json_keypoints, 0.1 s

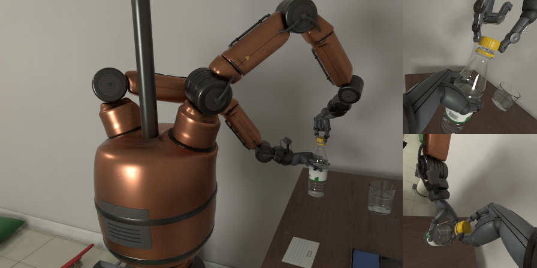R 356 -466 221, 0 -1 -100, 71 70 0, 16, tips 13 19 105, 12 58 106, 5 37 56, -8 35 50. L 348 -478 113, -29 -90 -34, -95 31 -1, 43, tips 13 -15 104, 18 -72 106, 4 -70 105, -11 -74 102. Camera -902 -571 617, 87 39 -30, 40 -91 -3
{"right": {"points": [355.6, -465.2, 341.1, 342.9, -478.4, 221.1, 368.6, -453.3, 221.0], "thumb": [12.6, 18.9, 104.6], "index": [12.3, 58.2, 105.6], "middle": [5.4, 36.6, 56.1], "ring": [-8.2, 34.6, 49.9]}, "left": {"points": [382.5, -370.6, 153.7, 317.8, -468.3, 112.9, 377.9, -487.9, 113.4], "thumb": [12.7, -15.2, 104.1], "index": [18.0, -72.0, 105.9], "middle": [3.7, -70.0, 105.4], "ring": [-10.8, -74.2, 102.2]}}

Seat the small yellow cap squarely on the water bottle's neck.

{"right": {"points": [355.9, -465.4, 337.6, 348.5, -473.6, 217.6, 363.6, -458.7, 217.6], "thumb": [12.8, 25.4, 103.5], "index": [13.0, 51.6, 104.4], "middle": [5.3, 36.6, 56.8], "ring": [-8.1, 34.6, 49.8]}, "left": {"points": [382.2, -370.6, 153.9, 324.7, -470.7, 113.1, 370.5, -485.6, 113.6], "thumb": [12.3, -36.3, 99.4], "index": [18.4, -67.4, 106.1], "middle": [4.0, -58.3, 102.9], "ring": [-9.8, -69.2, 102.1]}}
